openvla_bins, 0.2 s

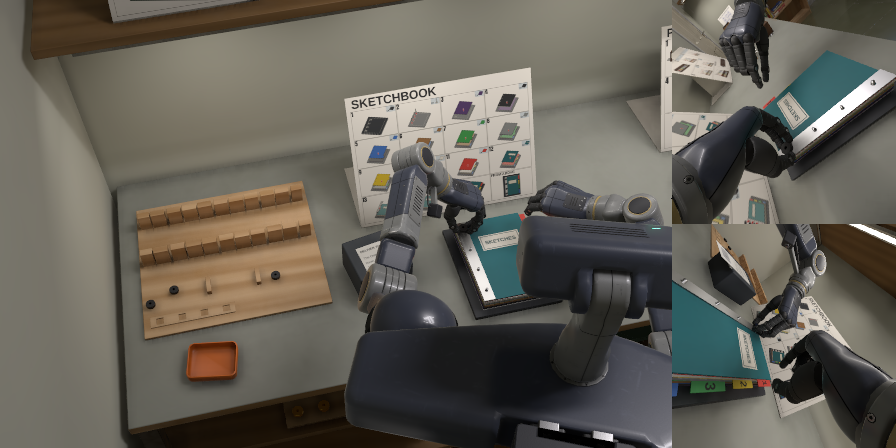R 430 -18 1706, -28 17 95, -87 -45 -17, 9, tips 15 30 124, 15 64 126, 6 44 74, -10 40 66, -21 39 60. L 277 7 1743, 4 63 78, -99 10 -3, 12, tips 17 -33 124, 24 -61 125, 6 -60 125, -10 -43 56, -22 -41 51. Base. Camera 1422, -4 -63 -77

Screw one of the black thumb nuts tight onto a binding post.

128 128 128 128 128 128 24 128 128 128 128 128 128 128 128 128 128 128 128 128 128 128 128 129 128 128 122 121 29 131 136 130 129 123 129 128 124 130 128 128 128 128 129 128 128 128 128
